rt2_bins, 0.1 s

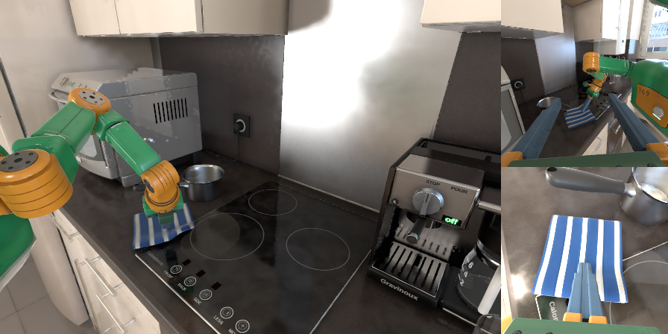R 319 -272 31, 53 18 -83, 32 -95 0, 0. L 343 108 306, -11 -99 -7, -99 10 6, 80. Camera -279 -457 457, 91 -5 -41, -6 -100 0

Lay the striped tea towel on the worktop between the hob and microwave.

0 133 133 127 127 128 135 255 129 128 128 128 128 128 0
